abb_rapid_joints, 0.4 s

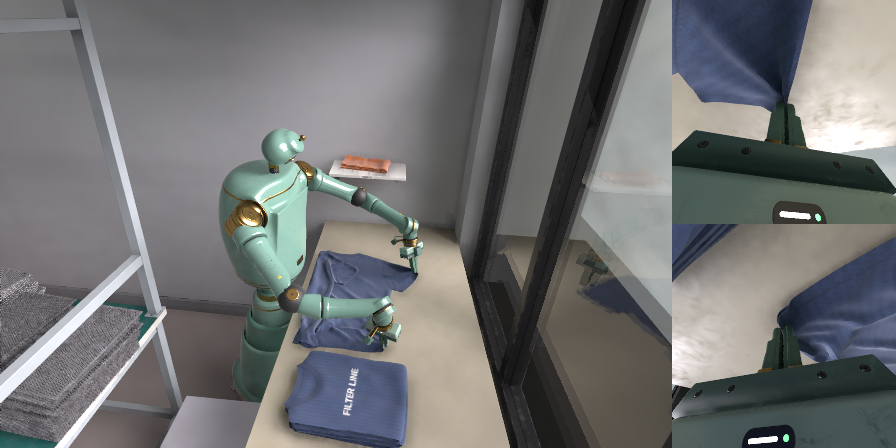R joints 57 28 -54 61 97 -92 -32, 570 -214 837, 4 30 -95, -99 16 1, 3. L joints 60 38 -66 68 86 -75 17, 594 275 841, 25 -15 -96, 50 86 0, 2. Torso joints 362. Base. Camera 750 -1274 1877, -29 83 -47, 94 33 1
T_ROB_R: MoveAbsJ [57.0,28.2,-54.4,61.2,96.5,-91.7,-32.2], vmax, fine, tool0;
T_ROB_R: g_MoveTo 2.7;
T_ROB_L: MoveAbsJ [60.4,37.7,-65.9,68.5,86.4,-74.9,17.2], vmax, fine, tool0;
T_ROB_L: g_MoveTo 2.3;
Set_torso [361.9];
Set_base [0.0,0.0,0.0];

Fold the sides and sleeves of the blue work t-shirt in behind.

T_ROB_R: MoveAbsJ [59.6,26.4,-54.1,56.8,98.7,-94.4,-33.0], vmax, fine, tool0;
T_ROB_R: g_MoveTo 5.6;
T_ROB_L: MoveAbsJ [61.2,39.0,-64.4,66.6,91.1,-77.1,13.6], vmax, fine, tool0;
T_ROB_L: g_MoveTo 2.6;
Set_base [0.3,0.0,0.0];
